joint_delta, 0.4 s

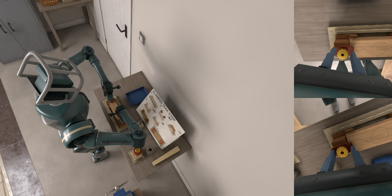R joints 88 32 -121 119 -108 63 -82, 334 -114 909, 0 0 -100, 11 99 0, 43. L joints 74 35 -105 119 -114 76 73, 333 105 911, 1 1 -100, -27 -96 -1, 43. Torso joints 502. Base. Camera 172 -546 2189, 31 35 -88, 86 -50 10

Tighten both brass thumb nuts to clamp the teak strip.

R544472446497522452031500 L431509573497471550957500 T502 B500500500
